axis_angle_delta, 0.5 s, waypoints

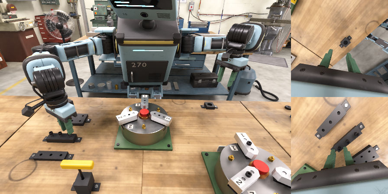R 587 -333 62, 0 0 -100, -55 -83 0, 26. L 410 345 171, 0 0 -100, -90 -44 0, 44. Base. Camera 1016 -58 480, -84 5 -54, 5 100 2

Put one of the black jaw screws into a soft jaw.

right position: 0.0 0.1 -1.9
left position: 0.0 0.0 0.0; rotation: 0.03 0.04 -1.00 0.1
base: 0.0 0.0 0.0
